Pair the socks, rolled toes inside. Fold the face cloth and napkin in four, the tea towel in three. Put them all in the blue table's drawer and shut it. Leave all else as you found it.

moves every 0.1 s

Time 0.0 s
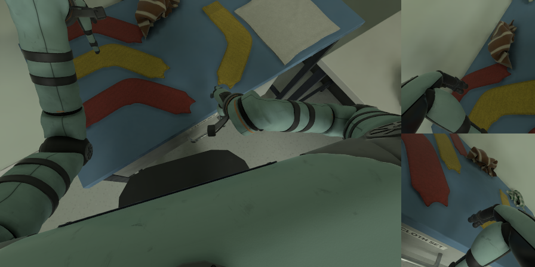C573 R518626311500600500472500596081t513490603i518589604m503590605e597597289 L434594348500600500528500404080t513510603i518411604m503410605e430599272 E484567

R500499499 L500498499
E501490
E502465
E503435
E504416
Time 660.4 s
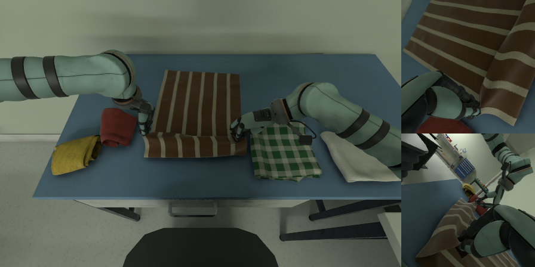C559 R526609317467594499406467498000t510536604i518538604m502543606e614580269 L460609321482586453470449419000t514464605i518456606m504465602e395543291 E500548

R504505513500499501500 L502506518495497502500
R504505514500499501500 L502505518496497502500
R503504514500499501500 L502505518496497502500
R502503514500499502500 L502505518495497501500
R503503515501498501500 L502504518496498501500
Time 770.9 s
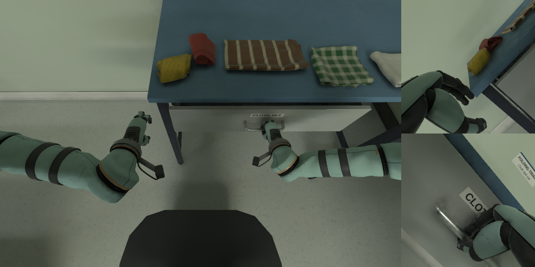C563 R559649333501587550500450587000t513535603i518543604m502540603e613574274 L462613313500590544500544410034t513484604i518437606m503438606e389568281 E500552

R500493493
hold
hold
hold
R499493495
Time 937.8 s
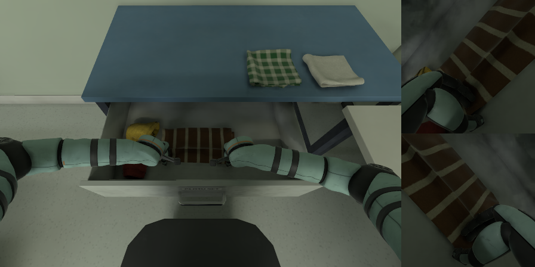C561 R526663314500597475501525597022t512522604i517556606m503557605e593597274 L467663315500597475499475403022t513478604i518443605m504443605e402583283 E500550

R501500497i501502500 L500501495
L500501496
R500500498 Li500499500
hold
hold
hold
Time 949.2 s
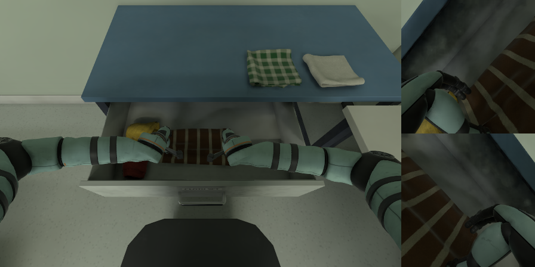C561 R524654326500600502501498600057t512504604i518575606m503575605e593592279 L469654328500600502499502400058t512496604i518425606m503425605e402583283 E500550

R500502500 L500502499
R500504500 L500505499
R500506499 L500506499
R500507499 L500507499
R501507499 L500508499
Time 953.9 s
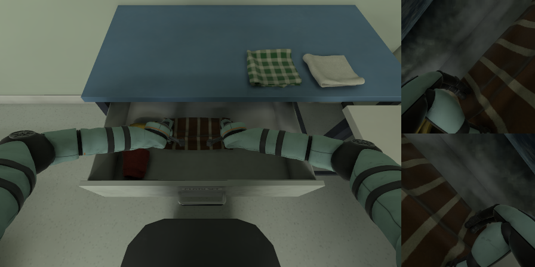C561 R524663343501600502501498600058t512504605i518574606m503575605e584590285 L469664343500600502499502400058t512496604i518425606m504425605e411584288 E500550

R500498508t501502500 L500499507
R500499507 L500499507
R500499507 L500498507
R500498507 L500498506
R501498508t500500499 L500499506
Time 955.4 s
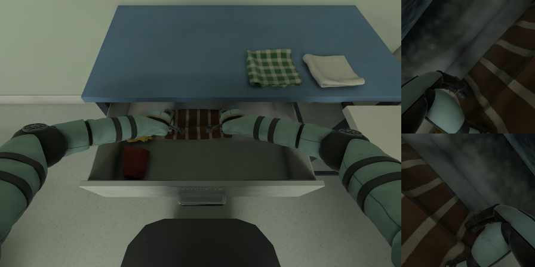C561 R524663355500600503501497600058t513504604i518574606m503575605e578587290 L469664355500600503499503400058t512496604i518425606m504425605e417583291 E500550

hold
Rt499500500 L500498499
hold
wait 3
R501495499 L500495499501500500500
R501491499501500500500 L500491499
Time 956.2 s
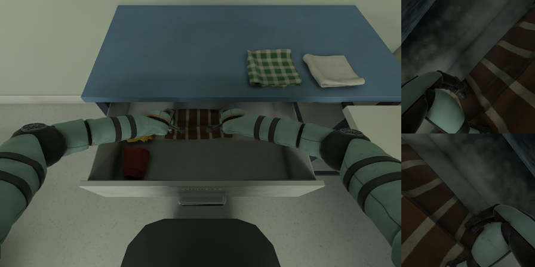C561 R524663355501600503501497600058t512504604i518574606m503575605e578587290 L469663355500600504500504400058t512496604i518425606m504425605e417583291 E500550

R500487499 L500487498501500500500e496493503
R500484498501500500500t501500500 L500483497501500500500
R500483495 L500482495501500500500
R500485491501500500500 L501485492
R500489487 L500489488
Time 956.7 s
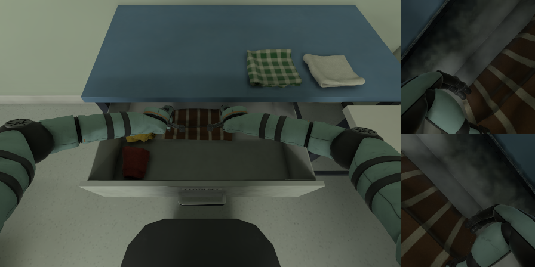C561 R524655353500600506501494600058t513504604i518574606m503575605e583585290 L469655352500600506500506400058t512496604i518425606m504425605e412579291 E500550

R500493483 L500493484
R500495481 L500495483
R500495481e508500496 L500495482
R500494481e507500497 L500494482
R500493481e507501496 L500493483
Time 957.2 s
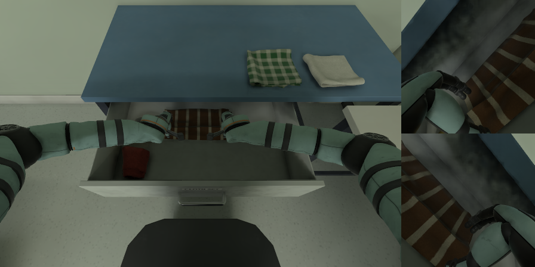C561 R524652343500600506501494600058t513504604i518574606m503575605e588586287 L469652343500600506499506400058t512496604i518425606m504425605e407580288 E500550

R500490483 L500490484
R500487485 L500487485e493494499
R500486486 L500486487
R500485488 L500485488
R500484490 L500484489
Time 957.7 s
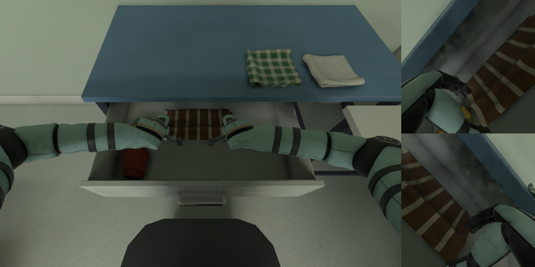C561 R524646336500600506501494600058t513504604i518574606m503575605e592586285 L469646337500600506500506400058t512496604i518425606m504425605e403577287 E500550

R500485491 L500484491
R500488493 L500487493
R500491496 L500491496
R500494498 L500495498
hold
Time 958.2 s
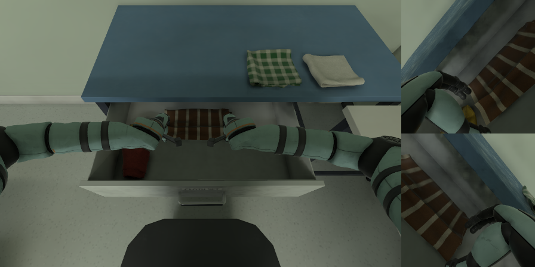C561 R524641333500600505501495600058t513504604i518574606m503575605e594585284 L469641334500600505499505400058t512496604i518425606m504425605e400576286 E500550

hold
R501492499500499500500t500497500i500503500m500503500 L500494499
R502485498499497500500e505489505 L499488498
R503476498498495500500e509483506 L498482497
R505469498498493500500e513479505 L497478497
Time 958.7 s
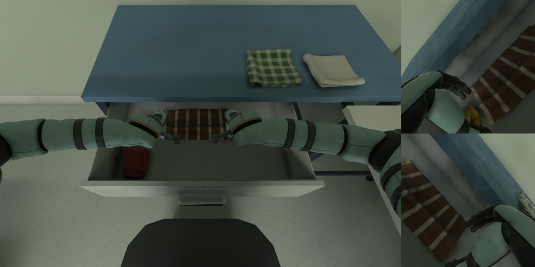C561 R525635333500600504496496600063t513502604i518577606m503577605e597580286 L469637333500600506500506400058t512496604i518425606m504425605e399573287 E500550

R507465498498491500500e515475505 L496475497
R509464498498490500500e517472503 L495474497
R511464499498489500500 L494473498
R514465499498487500500 L494474498e493482502
R516470500498486500500 L494476499
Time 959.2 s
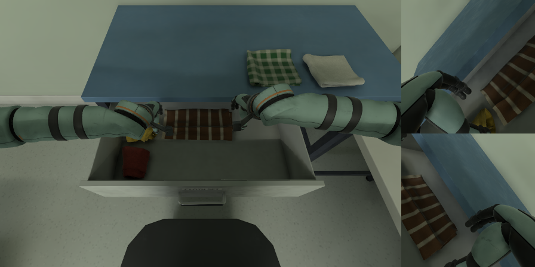C561 R530616332500600501476499597063t513501604i518577606m503577605e607565286 L466623332500600506499506400058t512496604i518425606m504425605e394565287 E500550

R517475501499486500500 L493478499
R518478503500485499500 L492480500
R520480506500485499500 L492482499
R521482509500485500500 L492483500499500500500
R522484511500485500500 L492485500
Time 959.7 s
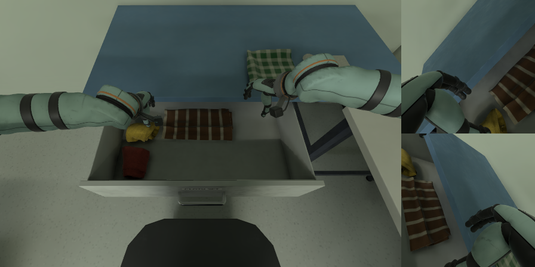C561 R541605335501600501449500586063t513501604i518577606m503577605e617552279 L461613332500600505499505400058t512496604i518425606m504425605e390557286 E500550

R523485513500485499500 L492486500
R524486514501486499500 L492487501499500500500
R524487515501485499500 L493488501
R525489516501485499500 L492489501499500500500
R526490517502485499500 L492490500
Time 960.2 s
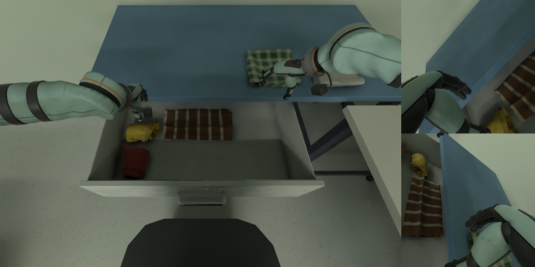C561 R556597345502600502425500566063t513501604i518577606m503577605e621546275 L457606333500600503499503400058t512496604i518425606m504425605e386552283 E500550

R526492518502485498500 L492491501499500500500
R526493518501485498500 L492492501
R526494518501485499500 L492493502499500500500
R525495518502486499500 L492494502
R523497517502487499500 L492495501499500501500
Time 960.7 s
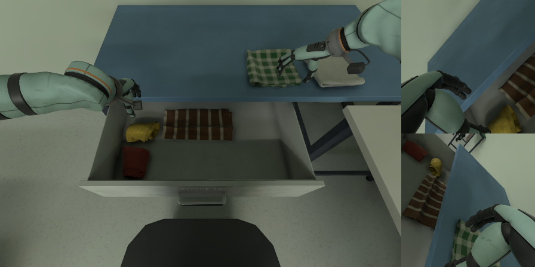C561 R569595355502600505411500545063t513501604i518577606m503577605e619548277 L453603334500600502499502400058t512496604i518425606m504425605e384548281 E500550

R518498513501490499500 L494496500
R513498508501493499500 L497497500499500500500
R506498503
hold
L499499499
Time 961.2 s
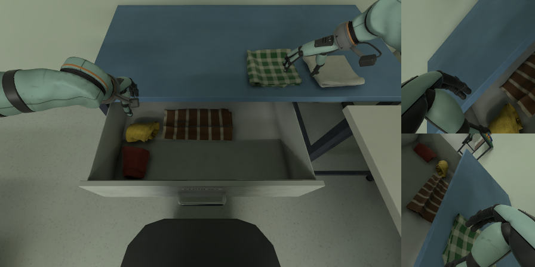C561 R575595359502600507406500535063t513501604i518577606m503577605e616550280 L451602335500600500499500400058t512496604i518425606m504425605e383547280 E500550

hold
hold
hold
B500497504
L500498499 B499490517
B498480534
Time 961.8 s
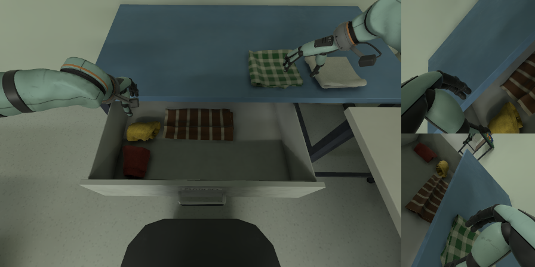C561 R575595359503600507406500535063t513501604i518577606m503577605e617550281 L451603335500600500499500400058t512496604i518425606m504425605e384547279 E500550

B498472549
B498467558
B498465561
B498466558
B498472548
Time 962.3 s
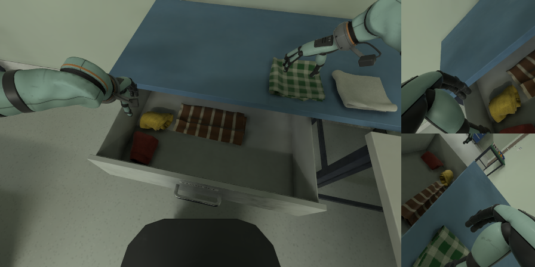C561 R575595359502600507406500535063t513501604i518577606m503577605e616550281 L451602335500600500499500400058t512496604i518425606m504425605e382547280 E500550

B498481534
B499491517
hold
hold
hold
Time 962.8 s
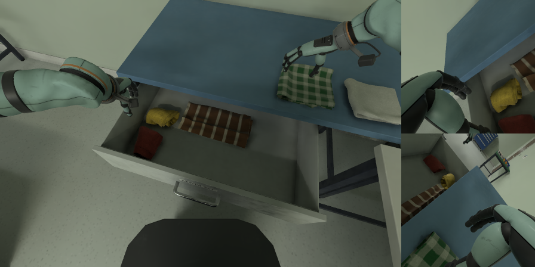C561 R575595359503600507406500535063t513501604i518577606m503577605e617550280 L451602335500600500499500400058t512496604i518425606m504425605e383547280 E500550

hold
hold
E486500
E459500
E431500
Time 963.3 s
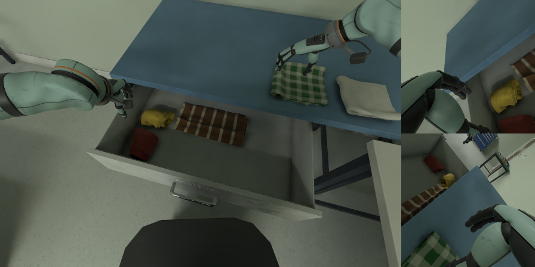C561 R571595361502600507405500532063t513501604i518577606m503577605e615550284 L448602333500600500502500400058t512496604i518425606m504425605e381547277 E498550

E416500
E423500
E449500
hold
hold
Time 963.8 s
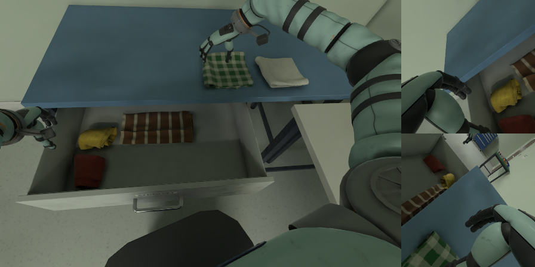C560 R519595378500600507400500496063t513501604i518577606m503577605e588550322 L414603307500600500538500408058t512496604i518425606m504425605e373547230 E477550

hold
hold
hold
hold
R501499502t500497500i500503500m500503500
R502500506500499500500t500496500i500505500m500504500
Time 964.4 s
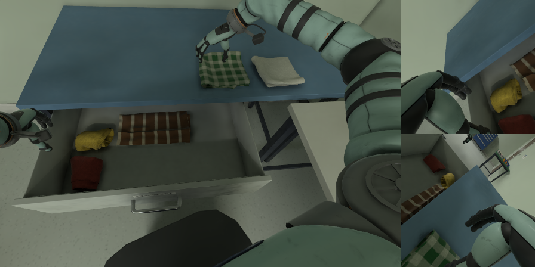C560 R518595379500600507400500495066t513500604i518579606m503579605e587550323 L414603307500600500539500408058t512496604i518425606m504425605e373547229 E476550

R503502510501498500500t500496500
R504503513501498500500
R505504515501498500500
R506506516501498500500
R505508515501498500500
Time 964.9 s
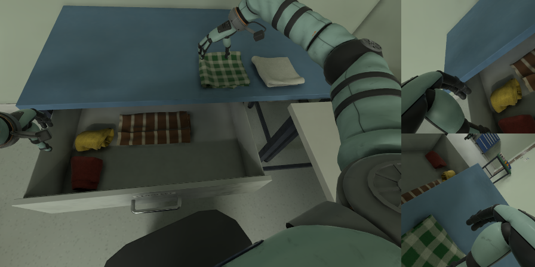C560 R520598387499600508400500491072t513497604i518582606m503581605e580553325 L414603306500600500539500408058t512496604i518425606m504425605e373547229 E476550

R505511514
R504513512
R503514509
R503515506
R502514504
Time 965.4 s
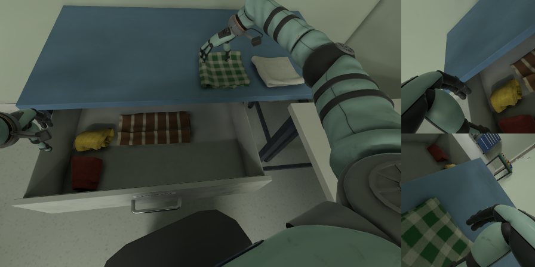C560 R522608394499600508401500490072t513497604i518582606m503581605e571557327 L414603306500600500539500408058t512496604i518425606m504425605e373547229 E476550

R501511502
R500507500
R500503499
hold
R501498498
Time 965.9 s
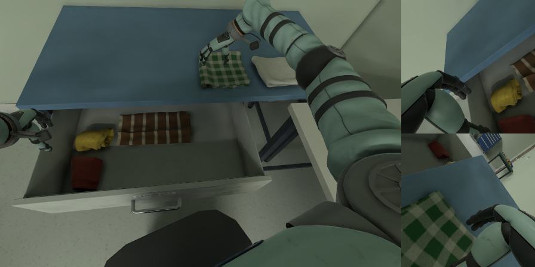C560 R522611395499600508401500490072t513497604i518582606m503581605e568559328 L414603306500600500539500408058t512496604i518425606m504425605e373547229 E476550

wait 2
R500498498
hold
R501500498
R502501498
R502503499
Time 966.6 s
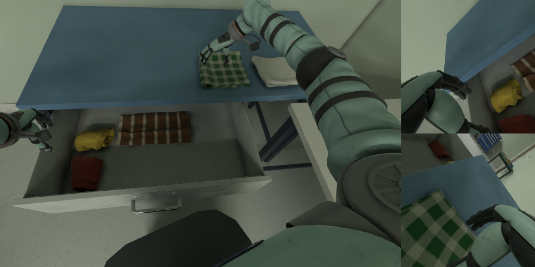C560 R523612395499600508401500490072t513497604i518582606m503581605e569559327 L414603306500600500539500408058t512496604i518425606m504425605e373547229 E476550

R502504499501499500500
R501505498
R501505498500500500500
R501505498
R500505498
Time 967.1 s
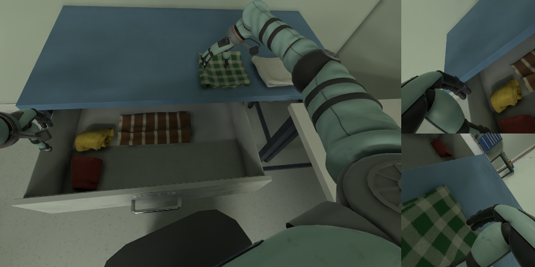C560 R523615395499600509401500489072t513497604i518582606m503581605e567561327 L414603306500600500539500408058t512496604i518425606m504425605e373547229 E476550

R500504498
R500503498
R500502498
hold
R501499498
hold
Ri500499499
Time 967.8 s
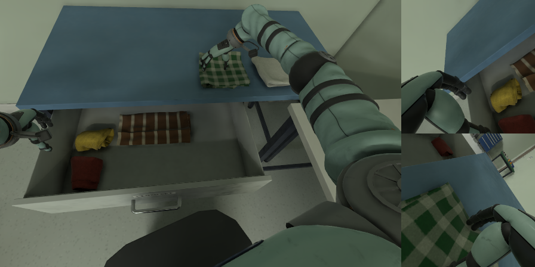C560 R523617395499600509401500489072t513497604i518582606m503582605e566562327 L414603306500600500539500408058t512496604i518425606m504425605e373547229 E476550

R500499498
Rt500506500i500496500m500495500
Ri500494500
Ri500494500m500495500
Rt500505500i500494500m500495500
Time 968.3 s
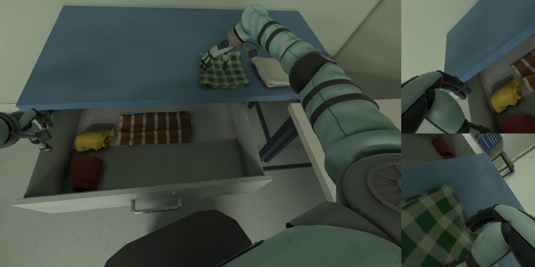C560 R523618395499600509401500489063t513501604i517576605m503578605e566562327 L414603306500600500539500408058t512496604i518425606m504425605e373547229 E476550

Rt500506500i500494500m500495500
Rt500506500i500494500m500495500
Rt500506500i500494500m500495500
Rt500505500i500494500m500495500
Rt500505500i500494500m500495500
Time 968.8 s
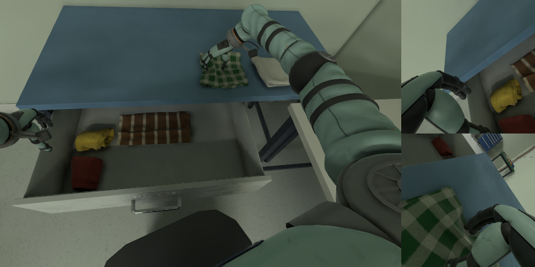C560 R523617395499600509401500489050t512507604i517569605m504571605e566562327 L414603307500600500539500408058t512496604i518425606m504425605e373547229 E476550

Rt500505500m500495500
Rt500505500i500495500m500495500
Rt501505500i500495500m500495500
Rt501505500m500495500
Rt501505500i501496500m500495500
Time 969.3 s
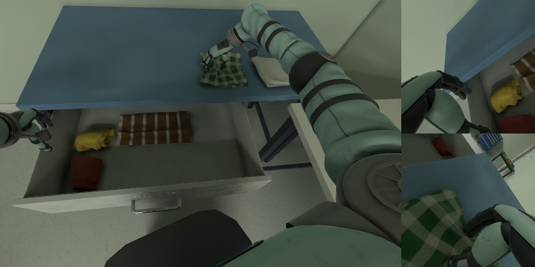C560 R523617395499600509401500489038t512512604i517563605m504563605e566562327 L414603307500600500539500408058t512496604i518425606m504425605e373547229 E476550

Ri501496500m500495500
Rt500505500i500496500m500495500
Ri500496500m500495500
Rt500505500i500496500m500495500
Rt500505500i500496500m500495500
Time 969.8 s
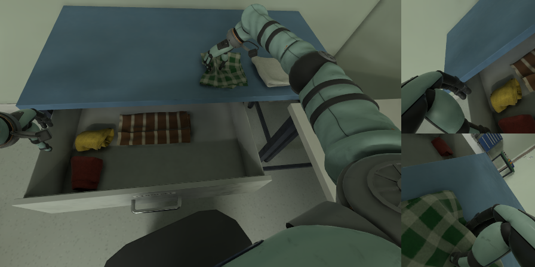C560 R523617395499600509401500489028t512517604i518557605m504556605e566562327 L414603307500600500539500408058t512496604i518425606m504425605e373547229 E476550

Rt500505500i500496500m500495500
Rt500505500i500496500m500495500
Rt500505500i500496500m500495500
Rt500506500i500495500m500495500
Rt501506500i500495500m500495500
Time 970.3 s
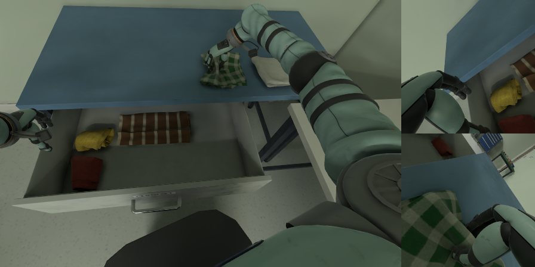C560 R523617395499600509401500489016t512522605i518551605m504550606e566562328 L414603307500600500539500408058t512496604i518425606m504425605e373547229 E476550

Rt501506500i500495500m500494500
Rt501507500i500495500m500494500
Rt500507499i500495500m500494499
Rt500508499i500494500m500499499
Rt500503499i500493499
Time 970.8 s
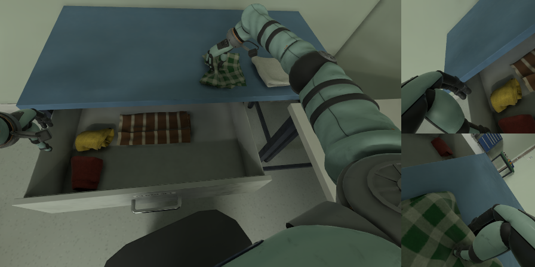C560 R523617395499600509401500489007t512526605i518546606m503545606e566562328 L414603307500600500539500408058t512496604i518425606m504425605e373547229 E476550

Ri500492498
Rt501515496i499491497m500494498
Rt503526490i498485493m500491496
Rt504534484i497480489m501489494
Rt504534484
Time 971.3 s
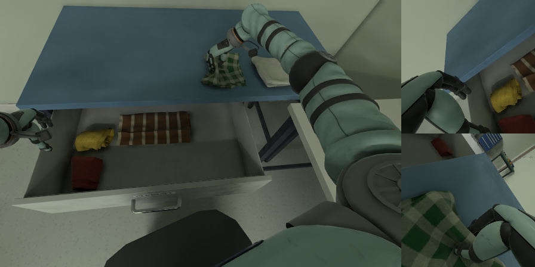C560 R523617395499600509401500489001t512528605i518542605m504542604e566562328 L414603307500600500539500408058t512496604i518425606m504425605e373547229 E476550

Rm500491495
Rt504531485
hold
Ri497481490
Rm503491496
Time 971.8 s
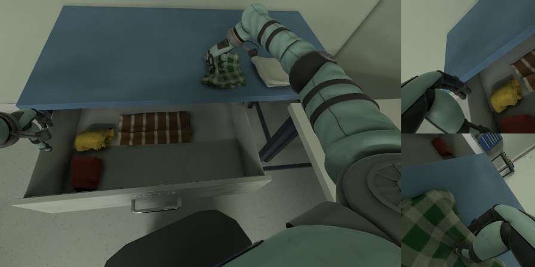C560 R523617395499600509401500489001t512528605i518542605m501542604e566562328 L414603307500600500539500408058t512496604i518425606m504425605e373547229 E476550

hold
Rt504531485
hold
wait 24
R500499498
R500497498
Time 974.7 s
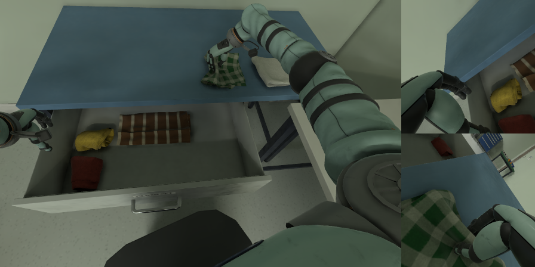C560 R523617395499600509401500489001t513528605i518542605m507542605e566562328 L414603307500600500539500408058t512496604i518425606m504425605e373547229 E476550

R501493498
R501489497
R500487497
R500486497
R500487497
